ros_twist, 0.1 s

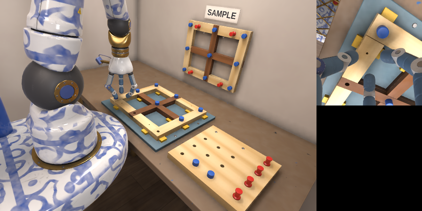R 322 176 925, 0 0 -100, 100 0 0, 36, tips 0 -25 146, 23 13 147, -22 13 146. Base. Camera -27 -411 1276, 59 63 -51, 75 -65 6

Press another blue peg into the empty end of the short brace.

twist: {linear: {x: 0.011, y: -0.237, z: 0.000}, angular: {x: 0.00, y: 0.00, z: 0.00}}
gripper: {position: 0.035}
thumb: {thumb_x: 0.000, thumb_y: 0.000, thumb_z: 0.000}
index: {index_x: 0.000, index_y: 0.000, index_z: 0.000}
middle: {middle_x: 0.000, middle_y: 0.000, middle_z: 0.000}
cmd_vel: {linear: {x: 0.000, y: 0.000}, angular: {z: 0.00}}
